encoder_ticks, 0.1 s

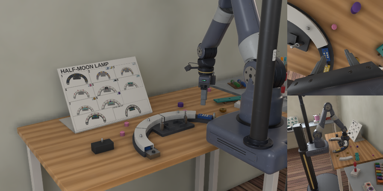R joints 8 35 111 2 33 -52, 404 -47 81, 1 2 -100, 68 -74 -1, 62. Torso joints 580. Base. Camera -697 984 612, 80 -51 -32, -55 -84 -1
2144,2447,3315,2069,2426,1451,62,580,0,0,2048

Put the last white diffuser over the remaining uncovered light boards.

2229,2440,3327,2055,2419,1486,62,581,0,0,2048
